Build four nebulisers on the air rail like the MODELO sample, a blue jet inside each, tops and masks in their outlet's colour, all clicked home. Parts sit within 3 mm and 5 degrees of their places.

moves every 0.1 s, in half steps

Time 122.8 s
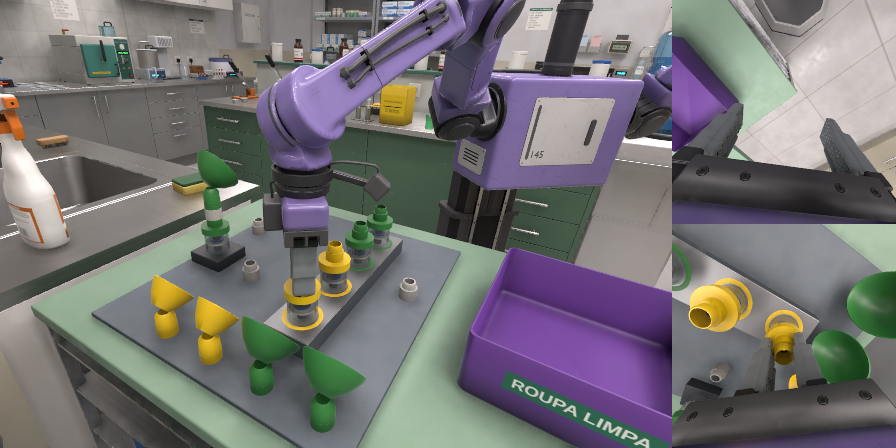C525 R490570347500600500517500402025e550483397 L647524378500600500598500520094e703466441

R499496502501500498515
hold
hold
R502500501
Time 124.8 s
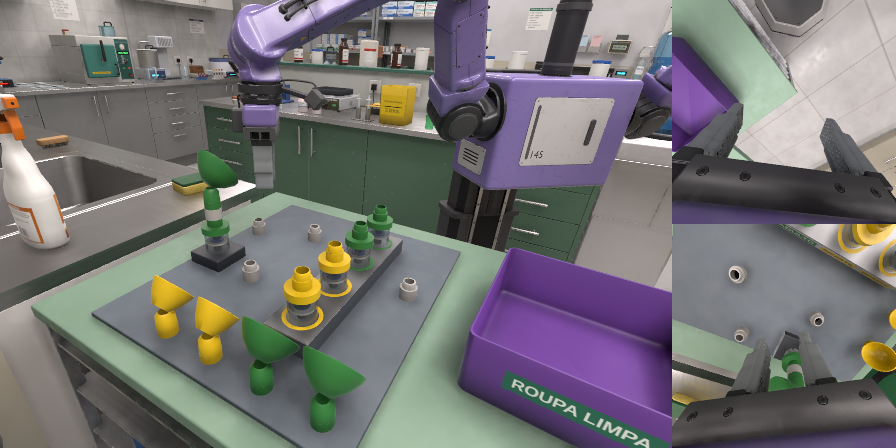C525 R470552397500600499508499400036e546466418 L647524379500600500598500520094e703466441

R454512622502506501500e473512498
R457532612502506501500e463518492
R462558599e452522493
R470584572502504501500
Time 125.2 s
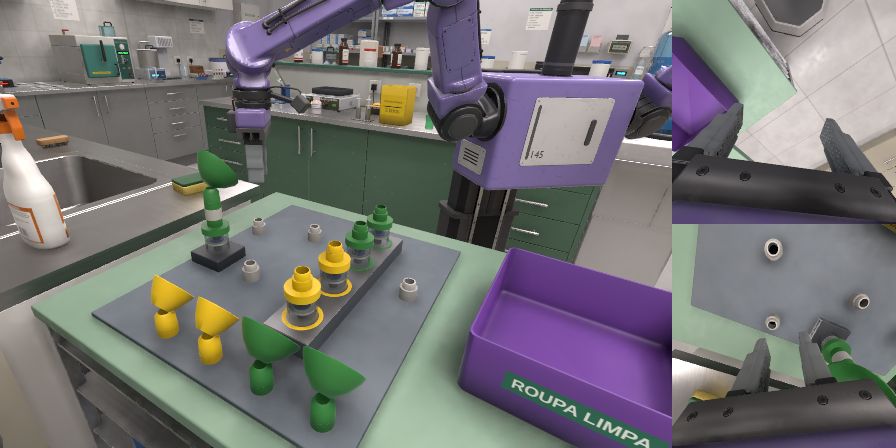C525 R462559418500600500505500400036e540469418 L647524379500600500598500520094e703466441

R481602546
R491596522
R498580508
R501548503
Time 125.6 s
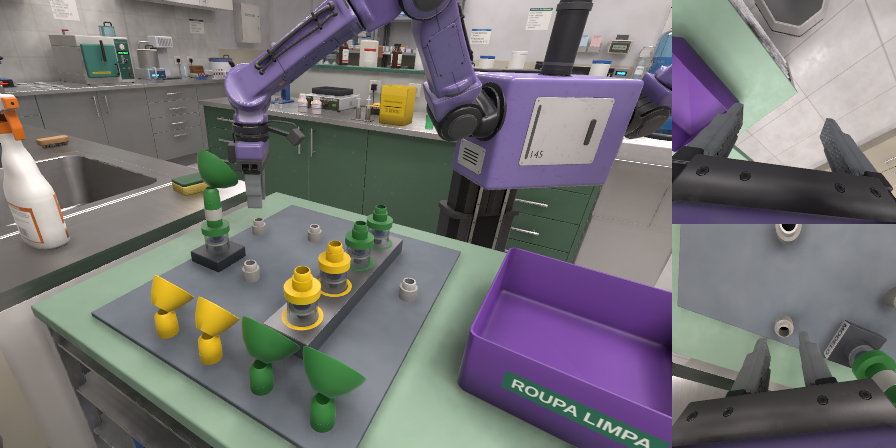C525 R460574422500600500504500400036e532473417 L647524378500600500598500520094e703466441

hold
R502506501
hold
hold
hold
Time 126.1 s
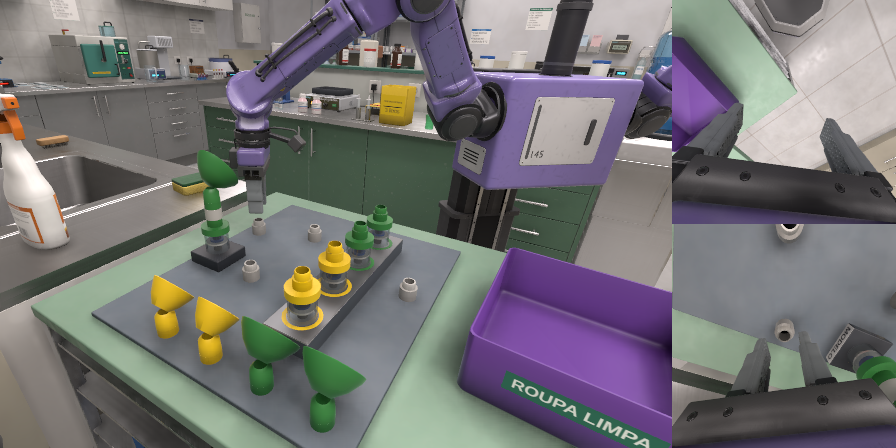C525 R461576422500600500504500400036e530474417 L647524378500600500598500520094e703466441

R500518500
R500536500
R500550500
R498550499
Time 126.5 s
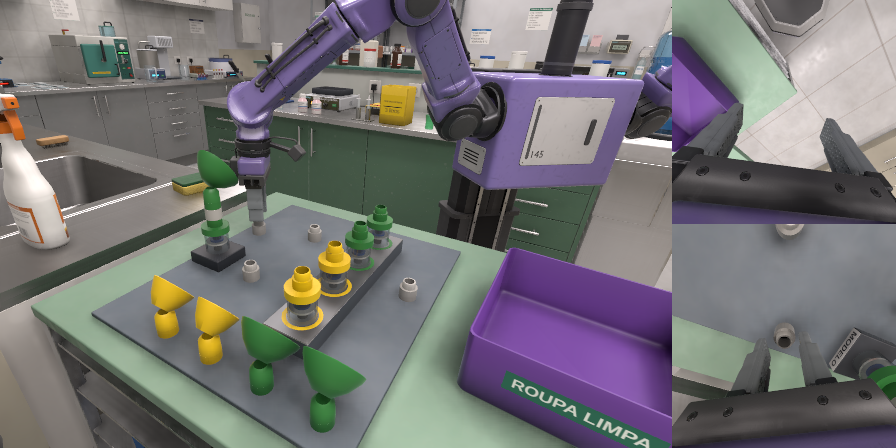C525 R461581422500600500504500400036e528476416 L647524379500600500598500520094e703466441

R500536500
hold
hold
R502498501500500500464
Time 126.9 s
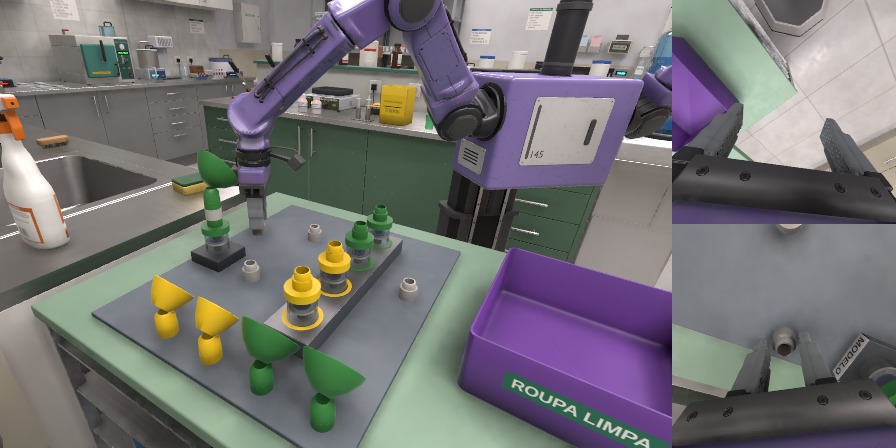C525 R461585422500600500504500400036e526478416 L647524378500600500598500520094e703466441

R500498500
hold
hold
hold
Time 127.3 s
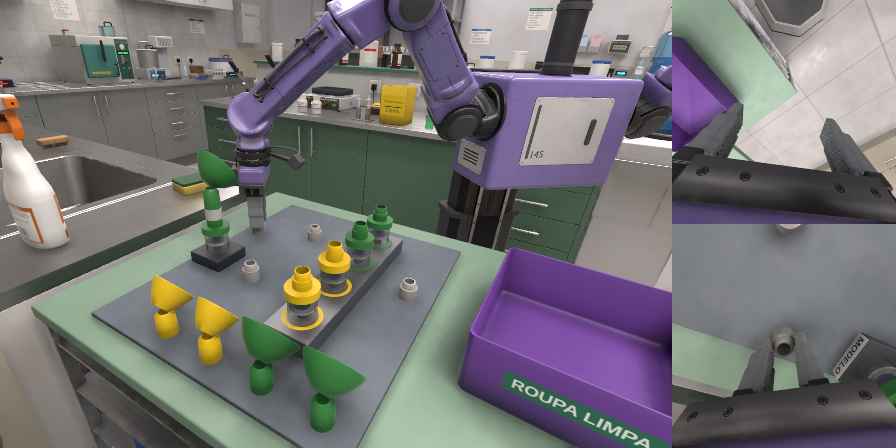C525 R460584422500600500504500400020e526478416 L647524378500600500598500520094e703466441

hold
Re504504493
Re509516471
Re517532447
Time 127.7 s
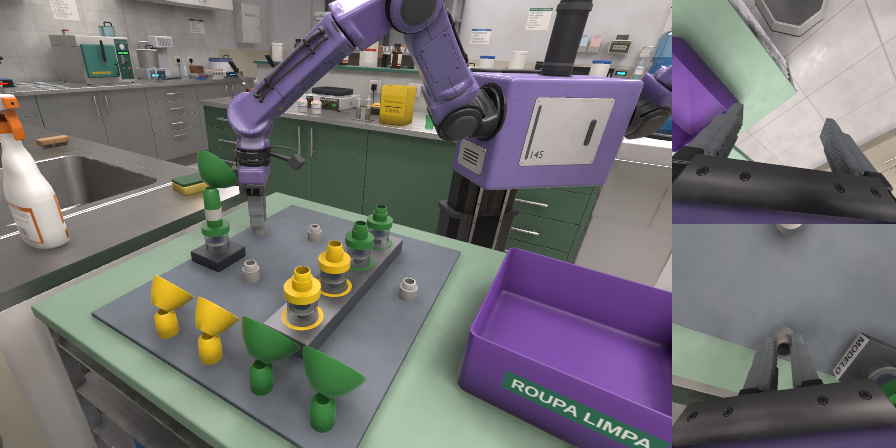C525 R460584422500600500504500400020e527478415 L647524379500600500598500520094e703466441

Re521546429
Re522558425
Re522566425
Re520572431
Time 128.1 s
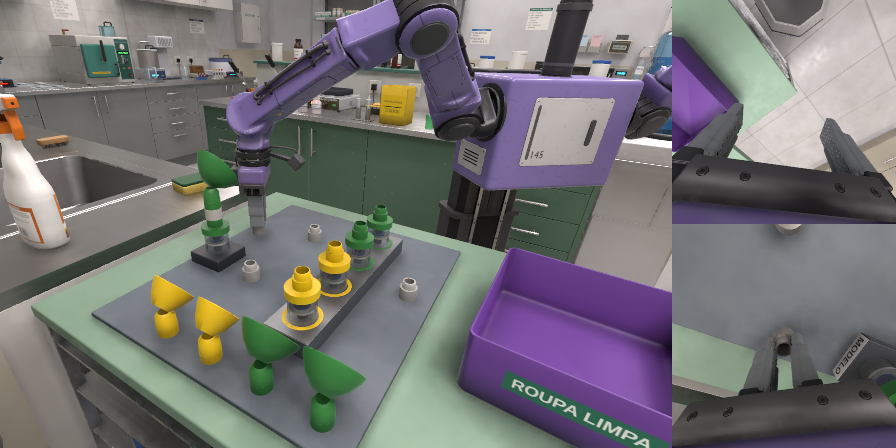C525 R460584422500600501504501400020e530487403 L647524378500600500598500520094e703466441

Re519578435
Re517584440
Re517588447
Re515590454
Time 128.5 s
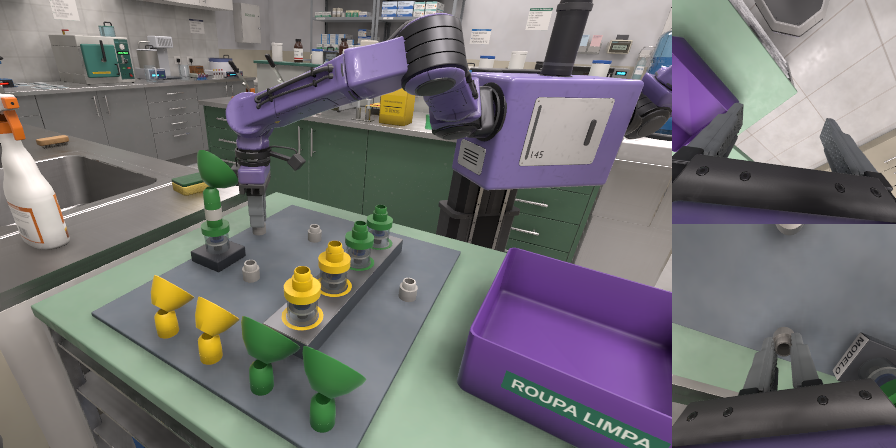C525 R460584422500600501504501400020e533500393 L647524378500600500598500520094e703466441

R500496500e512586464
R499476502e509554478
R499452502e509516490
R500422500e510478501
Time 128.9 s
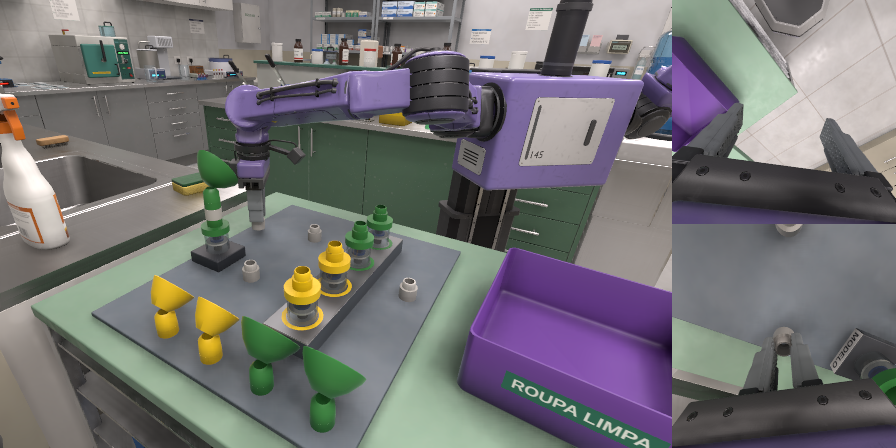C525 R460580422500600500504500400020e535511388 L647524378500600500598500520094e703466441

R504400499e515458507
R514386496e525448506
R528386492e539446504
R556398482e564452496
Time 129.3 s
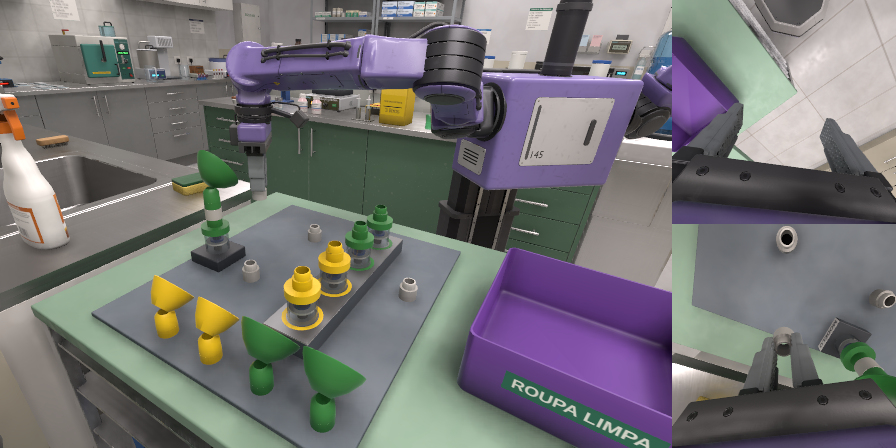C525 R463562421500600500504500400020e539503389 L647524379500600500598500520094e703466441

R585418473e590462487
R611448462e616478481
R627472457e633492480
R636490456e643502488
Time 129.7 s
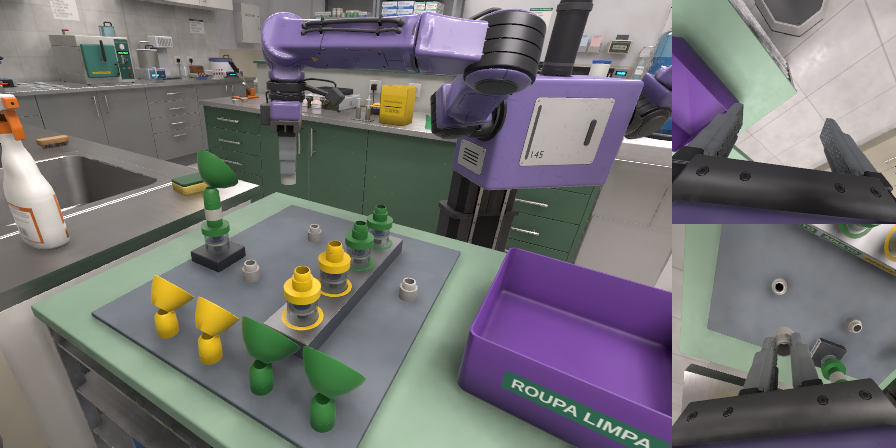C525 R481553415499600500504500400020e556499386 L647524378500600500598500520094e703466441

R639498455e650508498
R639502455e654512512
R638502457e653512527
R624502460e642512536
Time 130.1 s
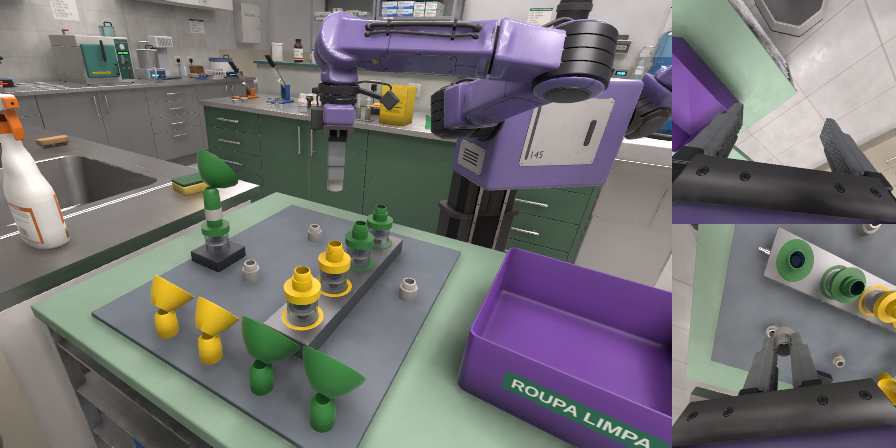C525 R503553408499600500504500400020e582501387 L647524378500600500598500520094e703466441

R610502464e620522537
R597504468499502497500e592584513
R578514473e557640491
R559524479e529666482
